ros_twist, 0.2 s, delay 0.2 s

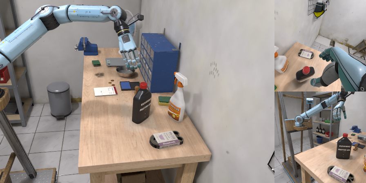R 913 -72 1229, 34 5 -94, -1 -100 -5, 75, tips 15 2 124, 21 92 126, 4 92 126, -12 92 122, -27 94 108. Camera 710 -1073 1649, 19 85 -50, 98 -18 6

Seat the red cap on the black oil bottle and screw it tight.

twist: {linear: {x: -0.029, y: 0.001, z: 0.009}, angular: {x: 0.00, y: 0.00, z: 0.10}}
gripper: {position: 0.075}
thumb: {thumb_x: 0.000, thumb_y: 0.000, thumb_z: 0.000}
index: {index_x: 0.000, index_y: 0.000, index_z: 0.000}
middle: {middle_x: 0.000, middle_y: 0.000, middle_z: 0.000}
ring: {ring_x: 0.000, ring_y: 0.000, ring_z: 0.000}
little: {little_x: 0.000, little_y: 0.000, little_z: 0.000}
